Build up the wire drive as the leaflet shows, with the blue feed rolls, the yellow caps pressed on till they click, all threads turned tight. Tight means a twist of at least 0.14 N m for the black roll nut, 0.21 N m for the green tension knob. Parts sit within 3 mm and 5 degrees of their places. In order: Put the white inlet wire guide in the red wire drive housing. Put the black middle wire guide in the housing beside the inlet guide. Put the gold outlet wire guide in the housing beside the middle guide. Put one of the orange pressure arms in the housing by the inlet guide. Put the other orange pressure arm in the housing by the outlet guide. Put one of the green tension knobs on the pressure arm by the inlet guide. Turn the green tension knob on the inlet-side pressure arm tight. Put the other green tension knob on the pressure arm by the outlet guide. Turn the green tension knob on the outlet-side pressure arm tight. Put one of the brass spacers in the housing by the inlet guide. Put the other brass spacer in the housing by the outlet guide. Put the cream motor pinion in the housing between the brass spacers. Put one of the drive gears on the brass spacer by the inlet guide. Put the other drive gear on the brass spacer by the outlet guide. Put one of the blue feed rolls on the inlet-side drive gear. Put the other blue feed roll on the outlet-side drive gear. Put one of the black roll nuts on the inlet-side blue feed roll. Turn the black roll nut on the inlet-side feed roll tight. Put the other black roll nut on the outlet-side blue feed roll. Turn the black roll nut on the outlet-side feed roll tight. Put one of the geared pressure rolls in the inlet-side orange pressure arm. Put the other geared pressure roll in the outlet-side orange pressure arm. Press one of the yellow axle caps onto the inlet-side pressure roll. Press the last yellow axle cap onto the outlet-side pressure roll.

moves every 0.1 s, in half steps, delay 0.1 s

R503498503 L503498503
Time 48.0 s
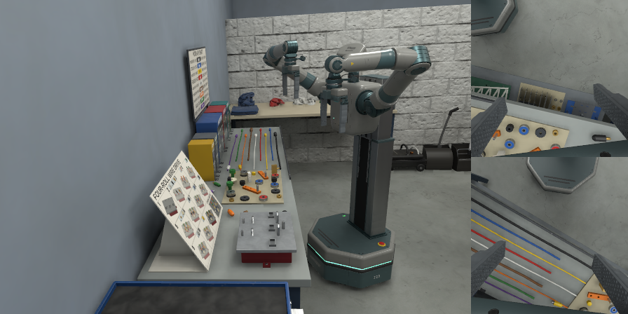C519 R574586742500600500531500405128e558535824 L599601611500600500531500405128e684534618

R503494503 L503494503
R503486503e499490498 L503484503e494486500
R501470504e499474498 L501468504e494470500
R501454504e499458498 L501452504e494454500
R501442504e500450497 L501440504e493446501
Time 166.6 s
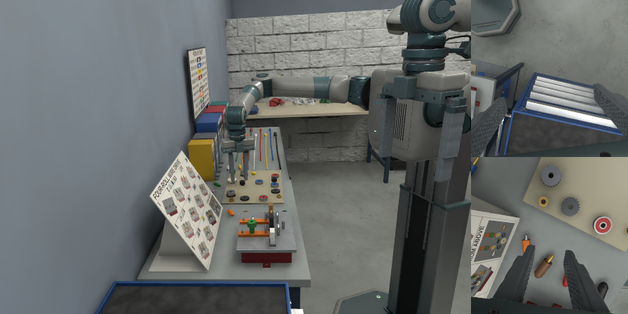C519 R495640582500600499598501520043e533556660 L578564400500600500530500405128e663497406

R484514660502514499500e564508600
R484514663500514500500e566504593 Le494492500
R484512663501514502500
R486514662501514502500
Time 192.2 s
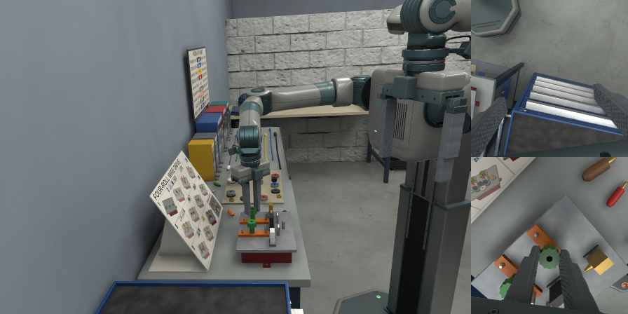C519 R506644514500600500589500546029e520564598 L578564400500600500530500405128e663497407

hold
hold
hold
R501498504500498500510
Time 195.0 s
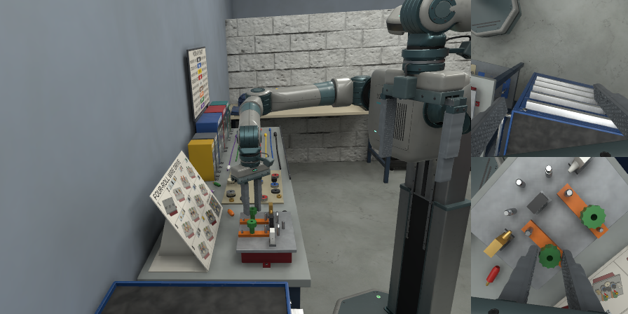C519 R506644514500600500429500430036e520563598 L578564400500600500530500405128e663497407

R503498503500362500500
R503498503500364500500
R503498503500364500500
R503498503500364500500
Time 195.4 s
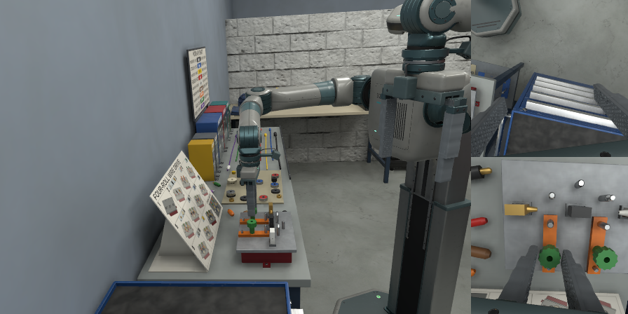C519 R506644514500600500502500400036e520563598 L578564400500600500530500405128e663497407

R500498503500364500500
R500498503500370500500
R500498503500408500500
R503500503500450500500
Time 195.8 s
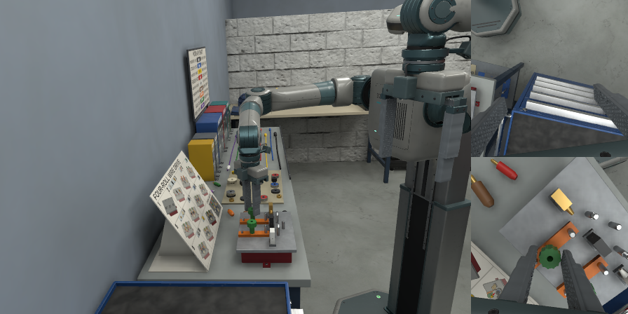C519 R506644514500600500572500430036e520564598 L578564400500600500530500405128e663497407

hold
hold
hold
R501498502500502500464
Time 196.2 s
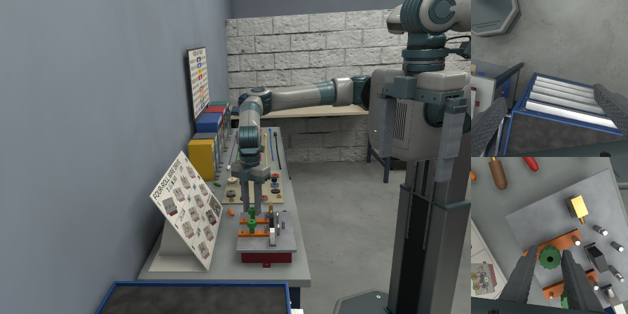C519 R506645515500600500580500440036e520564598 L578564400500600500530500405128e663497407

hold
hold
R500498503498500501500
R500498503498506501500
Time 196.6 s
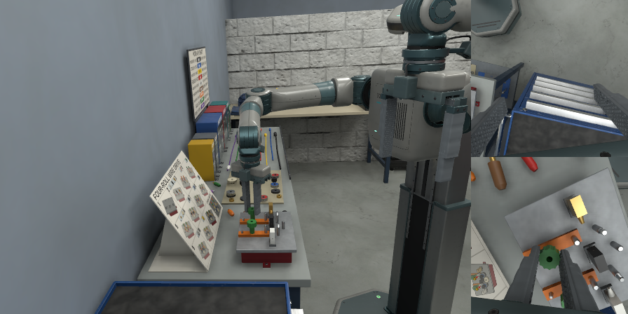C519 R506645514500600500580500440029e520564598 L578564400500600500530500405128e663497407

R500498503500542500500
R500498503500584500500e500494494
R500498503500616500500
R500498503500628500500
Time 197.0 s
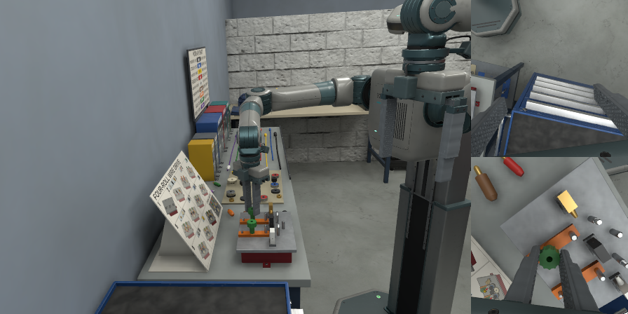C519 R506645514500600500552500415029e520563597 L578564400500600500530500405128e663497407

R500498503500632500500
R500498503500632500500
R500498503500632500500
R500498503501632502500
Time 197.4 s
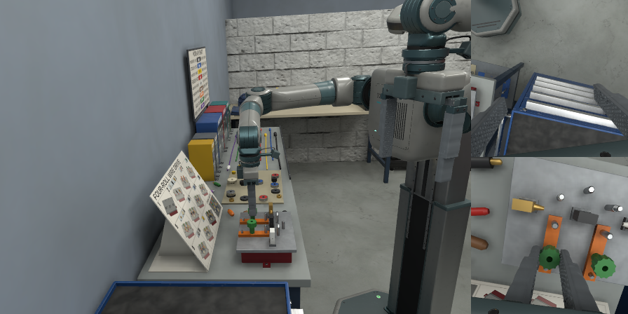C519 R506645514500600500478500402029e520563598 L578564400500600500530500405128e663497407

R501498504501632502500
R501498504500632500500
R501498504500632500500
R501498504500632500500
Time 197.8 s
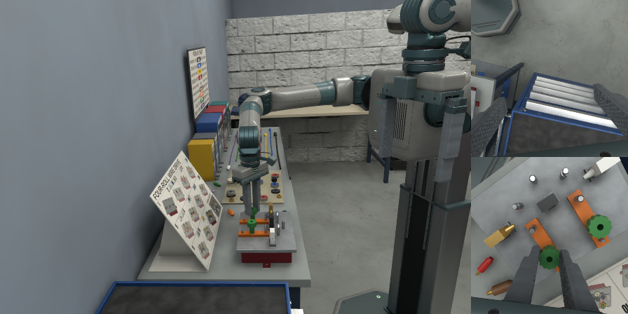C519 R506645514500600500416500446029e520564598 L578564400500600500530500405128e663497407

R501498504500630500500
R501498504500630500500e500500494
R501498504500630500500
R501498504500632500500
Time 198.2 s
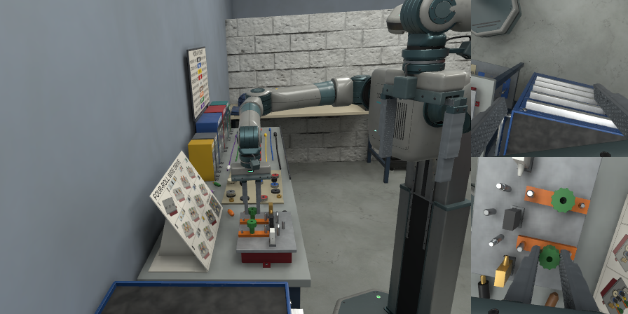C519 R506645514500600500402500519029e520564598 L578564400500600500530500405128e663497407

R501498504500632500500
R501498504500632500500
R501498504500632500500e500498494
R501498504500630500500
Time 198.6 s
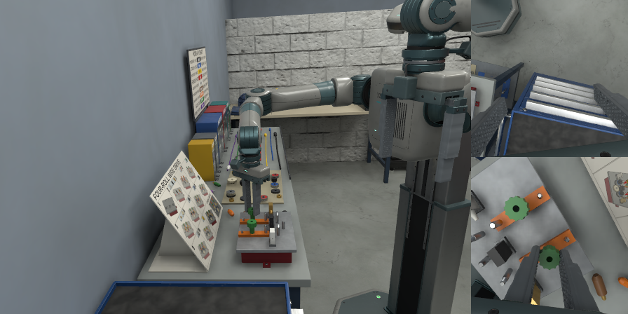C519 R506645514500600500444500583029e520564598 L578564400500600500530500405128e663497407

R501498504500630500500
R503498503500630500500
R503498503500632500500
R503498503500632500500
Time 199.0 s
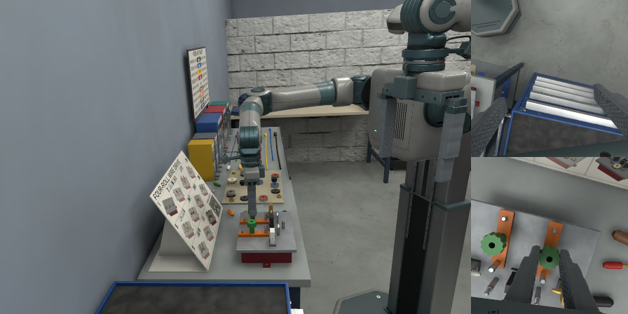C519 R506645514500600500517500599029e520564598 L578564400500600500530500405128e663497407

R503498503500630500500
R503498503500624500500
R503498503500588500500
hold
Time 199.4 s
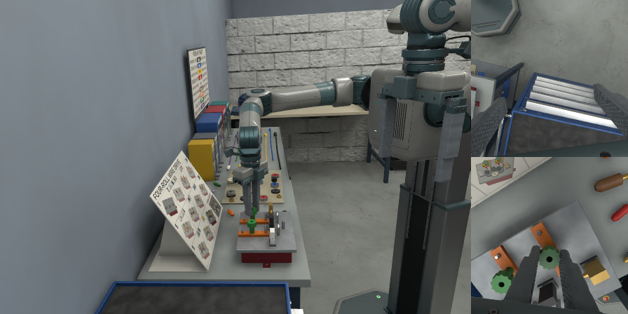C519 R506645514500600500577500564029e520565598 L578564400500600500530500405128e663497407

R503498503500516500500
hold
hold
hold
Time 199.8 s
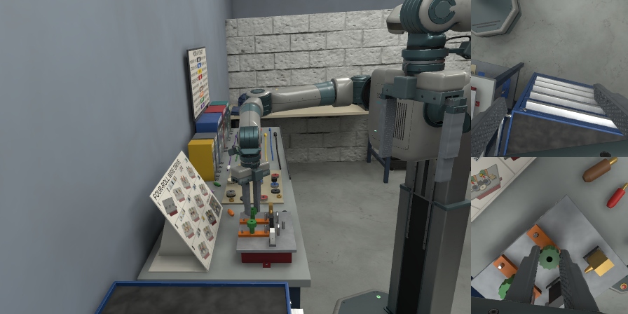C519 R506645514500600500581500558029e520565598 L578564400500600500530500405128e663497407

R503498503500500500510
R503498503500500500507
hold
hold
R500498503500476500500
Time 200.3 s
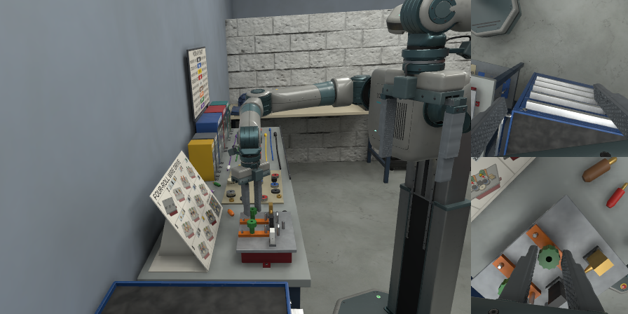C519 R506645515500600500581500558036e520565598 L578564400500600500530500405128e663497407

R500498503500434500500
R501496502499396498500e500492497
R501496502499376498500
R501496502500370500500
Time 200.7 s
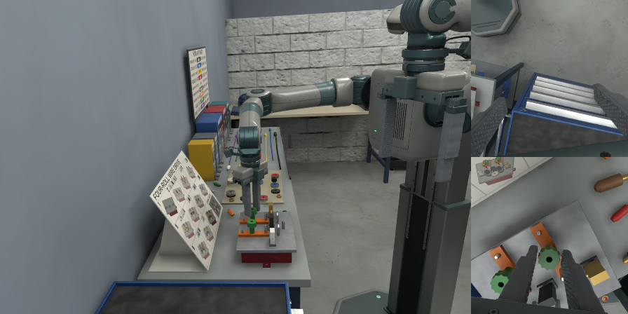C519 R506645514500600500553500585036e520564598 L578564400500600500530500405128e663497407

R503498503498368501500
R503500503498366501500
R501500504500366500500
R500498503500366500500
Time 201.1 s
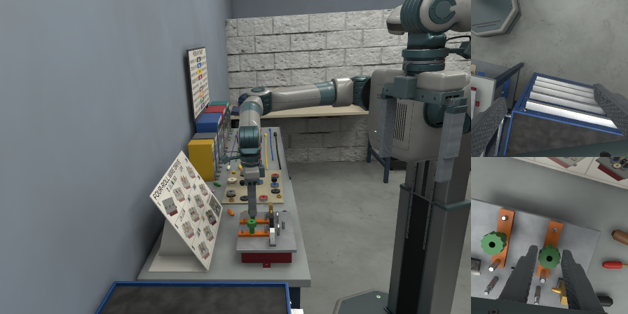C519 R506645514500600500477500597036e520564598 L578564400500600500530500405128e663497407

R501498502500368500500
R501498502500368500500
R503498503500368500500
R503498503500366500500
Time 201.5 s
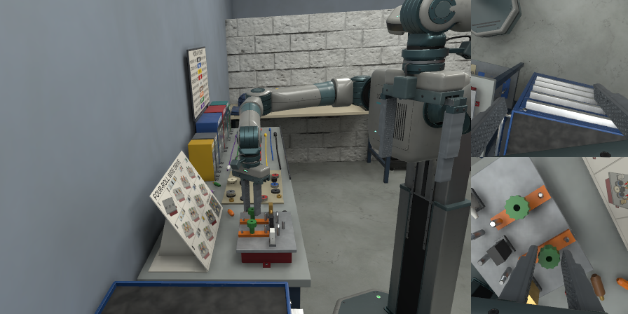C519 R506645514500600500415500553036e520564598 L578564400500600500530500405128e663497407

R503498503499366498500
R503498503499366498500e500496497
R500498503500368500500
R500498503500368500500
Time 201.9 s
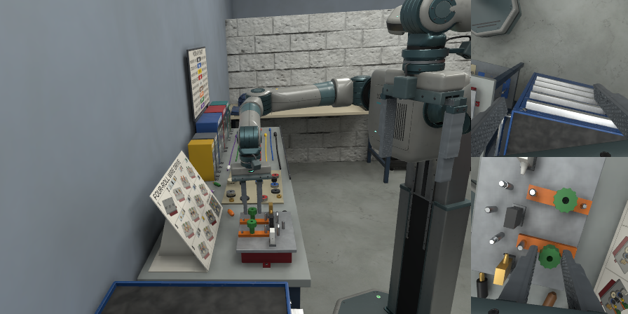C519 R506645514500600500403500477036e520564598 L578564400500600500530500405128e663497407

R501498502500368500500
R503498503500366500500
R503498503500366500500
R503498503500366500500
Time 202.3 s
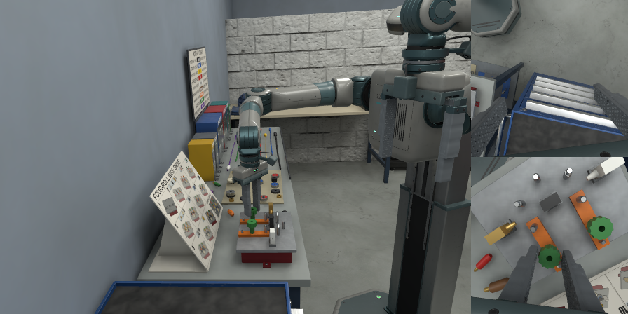C519 R506645514500600500447500415036e520564598 L578564400500600500530500405128e663497407

R500498503500368500500
R501498502500368500500
R501498502500368500500
R503498503500390500500e500496494
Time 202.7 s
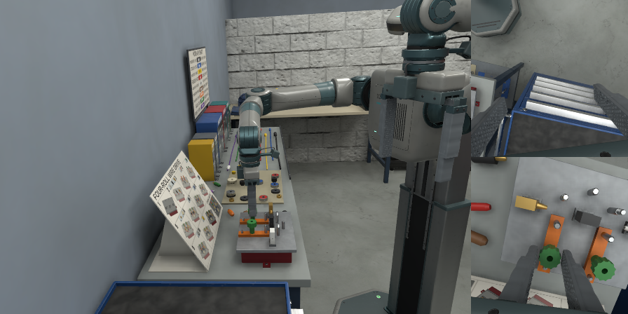C519 R506645514500600500522500402036e520564598 L578564400500600500530500405128e663497407

R503498503500432500500
R501498504500470500500
hold
hold
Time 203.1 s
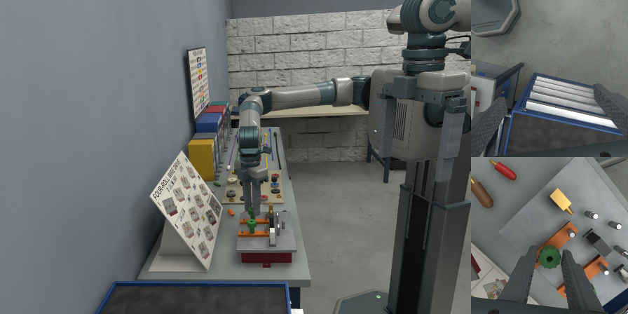C519 R506645514500600500558500419036e520563598 L578564400500600500530500405128e663497407

hold
R501498502500500500464
hold
hold
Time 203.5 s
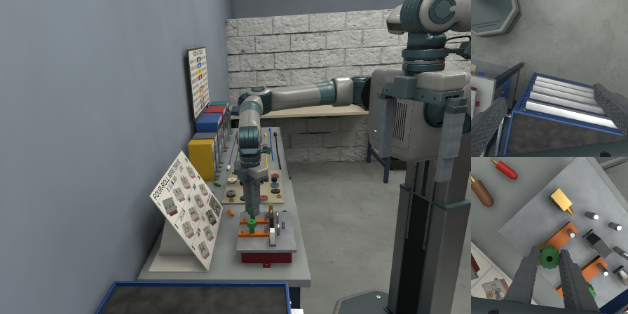C519 R506645514500600500559500419029e520563597 L578564400500600500530500405128e663497407

hold
R501498504500524500500
R501498504500564500500
R501498504500602500500
R501498504500622500500
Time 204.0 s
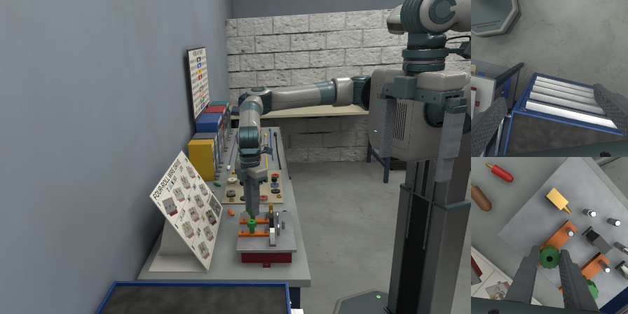C519 R506645514500600500541500409029e520563598 L578564400500600500530500405128e663497407

R501498504500628500500
R501498504500630500500
R501498504500632500500
R501498504500632500500
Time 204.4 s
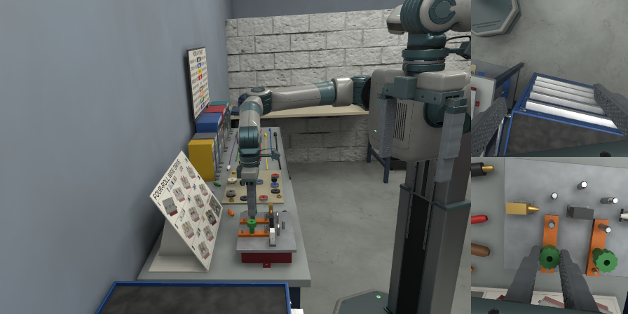C519 R506645514500600500467500405029e520564598 L578564400500600500530500405128e663497407

R501498504500632500500
R501498504500630500500e500496494
R501498504500630500500
R501498504500630500500
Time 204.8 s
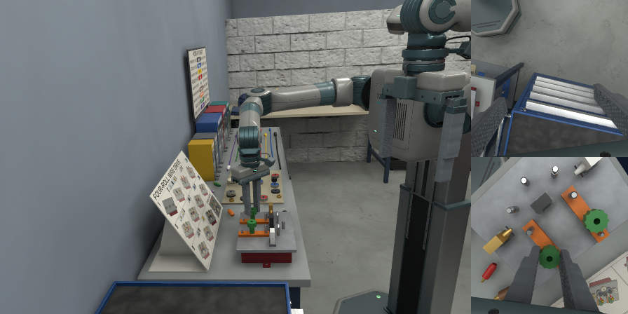C519 R506645514500600500411500455029e520564598 L578564400500600500530500405128e663497407

R501498504500632500500
R501498504500632500500
R501498504500632500500
R501498504500632500500
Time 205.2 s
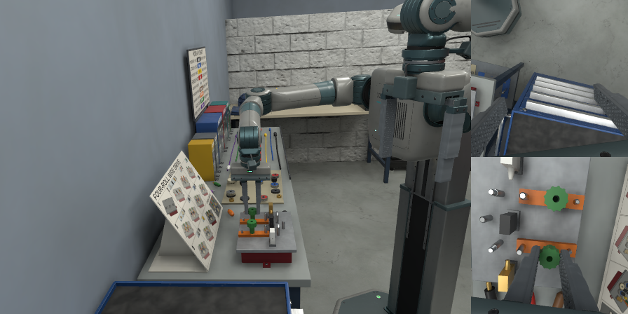C519 R506645514500600500405500530029e520564598 L578564400500600500530500405128e663497407

R501498504500632500500
R501498504500630500500
R501498504500630500500e500498494
R501498504500630500500
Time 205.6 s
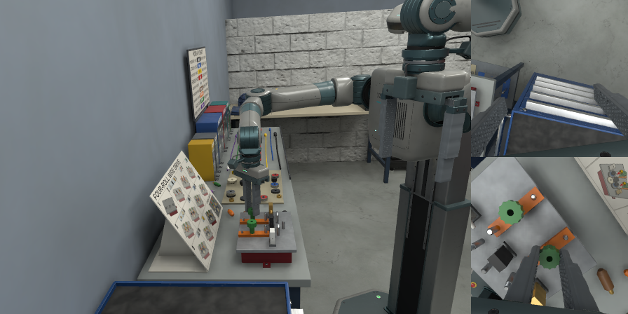C519 R506645514500600500453500588029e520565598 L578564400500600500530500405128e663497407

R501498504500632500500
R501498504500632500500
R501498504500632500500
R501498504500630500500
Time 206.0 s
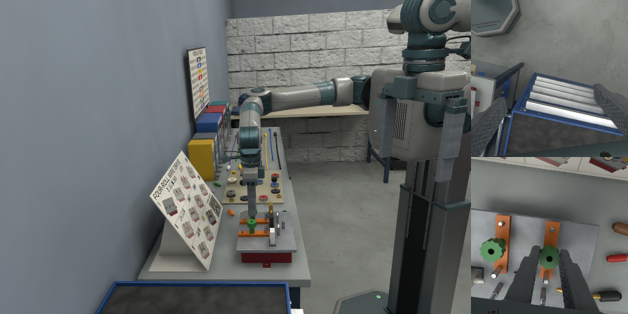C519 R506645514500600500528500596029e520565598 L578564400500600500530500405128e663497407

R501498504500630500500
R501498504500630500500
R501498504500608500500e500500494
R501498504500568500500
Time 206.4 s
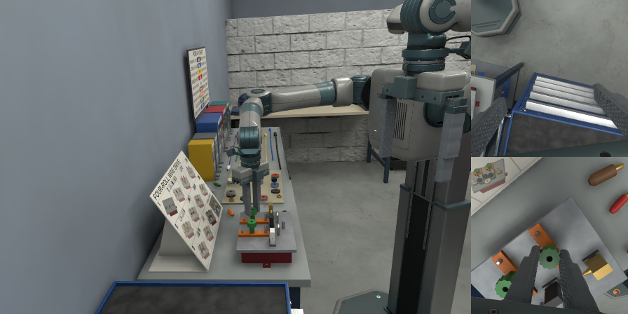C519 R506645514500600500587500550029e520565598 L578564400500600500530500405128e663497407

hold
hold
hold
hold
